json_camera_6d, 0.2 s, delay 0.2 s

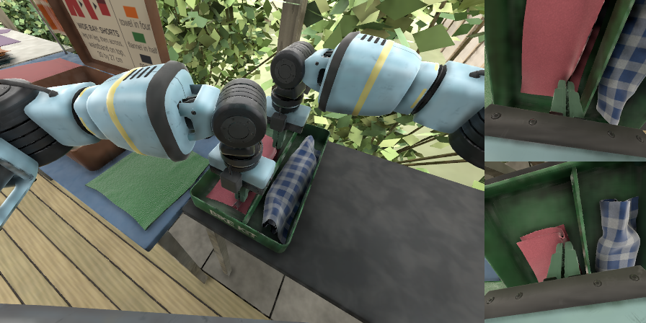R 101 -52 505, 0 65 76, 87 37 -32, 2. L -2 73 395, 0 66 75, 87 37 -33, 2. Base. Head 3 49. Camera 1221, 0 -66 -75
{"right": {"position": [0.101, -0.052, 0.505], "rotation": [0.486, -0.663, 0.570, 0.874, 0.366, -0.320], "gripper": 0.002}, "left": {"position": [-0.002, 0.073, 0.395], "rotation": [0.495, -0.652, 0.574, 0.869, 0.373, -0.326], "gripper": 0.002}, "base": [0.000, 0.000, 0.000], "head": [0.049, 0.850]}

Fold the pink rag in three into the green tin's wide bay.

{"right": {"position": [0.101, -0.050, 0.506], "rotation": [0.485, -0.662, 0.571, 0.874, 0.364, -0.321], "gripper": 0.000}, "left": {"position": [-0.002, 0.075, 0.396], "rotation": [0.495, -0.651, 0.576, 0.869, 0.373, -0.325], "gripper": 0.002}, "base": [0.000, 0.000, 0.000], "head": [0.048, 0.849]}
